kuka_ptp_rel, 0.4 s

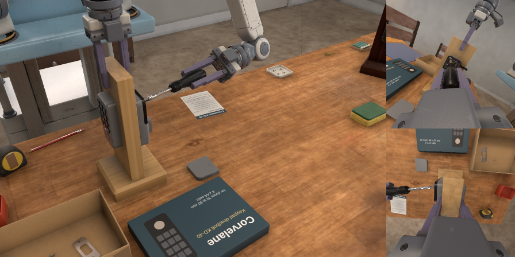R joints -24 30 88 0 62 25, 711 8 285, 1 0 -100, 0 -100 0, 35. L joints 34 62 95 69 98 -127, 703 197 228, 20 -98 -1, -83 -17 53, 29. Torso joints 726. Camera 1365 -194 649, -69 41 -60, 52 86 -1

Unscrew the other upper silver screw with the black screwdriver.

R: GRIP(25.1)
L: PTP_REL {A1 -0.07, A2 0.79, A3 -0.79, A4 -0.01, A5 0.33, A6 47.19}
L: GRIP(18.9)
